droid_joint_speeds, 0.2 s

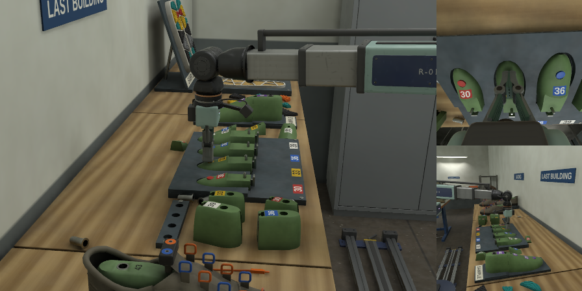R joints 17 86 101 101 0 -86 -17, 679 -194 46, 0 -1 -100, 0 -100 1, 0. Torso joints 682. Camera 547 1041 517, 8 -94 -34, -100 -9 2

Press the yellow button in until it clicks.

[0.00, 0.02, 0.001, 0.001, 0.00, -0.02, 0.00, 1.00, 0.001]
